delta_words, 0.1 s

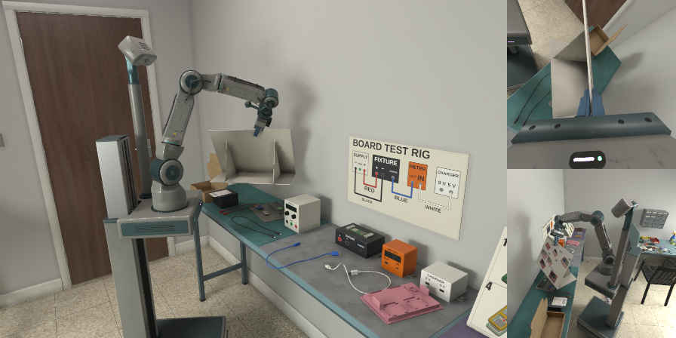R 2 252 1645, -32 77 55, 22 -50 84, 3. Base. Camera 701, -1 26 97, 100 4 0

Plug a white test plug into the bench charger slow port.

R right 15 up 2 away 7 cw 15 tipleft 1 close 2 B500500500
